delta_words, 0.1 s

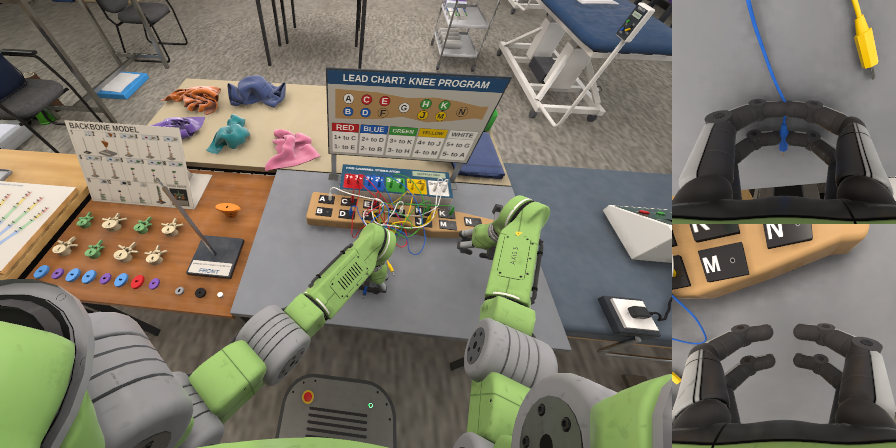R 417 701 402, 8 97 25, 96 0 -29, 19, tips 19 -18 130, 18 17 131, -18 18 131, -18 -18 131. L 94 790 325, 1 100 0, 96 -1 -27, 0, tips 19 5 129, 18 -3 129, -18 -10 128, -18 10 129. Base. Camera 1545, 0 82 58, 100 0 0

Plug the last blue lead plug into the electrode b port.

R right 0 open 1i500500500m500499500r500500499 L left 1 down 2 near 1 tipaway 0t500484488i500524479m500525482r500475481 B500500500
